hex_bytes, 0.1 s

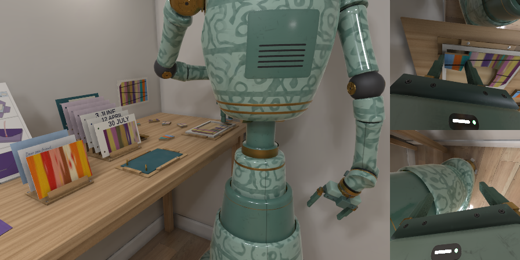R 473 571 857, -32 87 38, 91 39 -14, 110. L 144 294 1198, 0 100 0, -64 0 -77, 49. Base. Camera 1139, -1 28 96, 100 2 0

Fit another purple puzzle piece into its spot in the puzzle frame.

8008008008008008000008038048257FF8007F29A8800800800
